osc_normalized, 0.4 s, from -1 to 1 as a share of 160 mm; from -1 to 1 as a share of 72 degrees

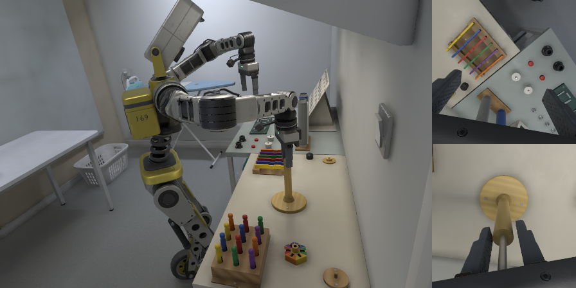R 359 -383 172, 0 0 -100, 23 97 0, 33. L 403 -10 337, 0 0 -100, 0 100 0, 110. Base. Camera -61 -1116 628, 22 89 -40, 94 -30 -13

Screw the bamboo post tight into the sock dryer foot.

[0.004, 0.003, -0.001, 0.002, -0.001, 0.375, 0.40, 0.000, 0.000, 0.000, 0.000, 0.000, 0.000, -1.00, 0.000, 0.000, 0.000]
